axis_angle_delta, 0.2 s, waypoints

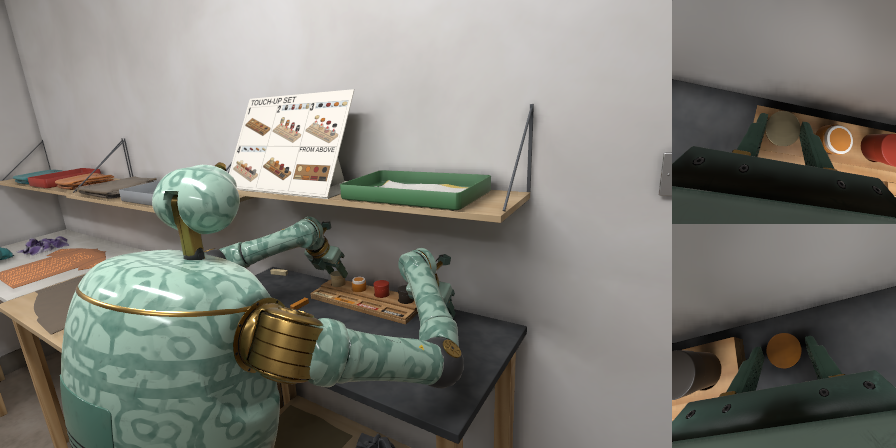R 700 -219 16, 55 -1 -84, -2 -100 0, 59. L 699 130 65, 58 0 -82, -1 -100 -1, 45. Base. Camera -309 -704 613, 74 61 -28, 61 -79 -9

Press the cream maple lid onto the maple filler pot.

right position: 0.0 0.0 0.0; gripper: 3.5
left position: 0.1 0.0 -0.1; gripper: 5.9
base: 0.0 0.0 0.0
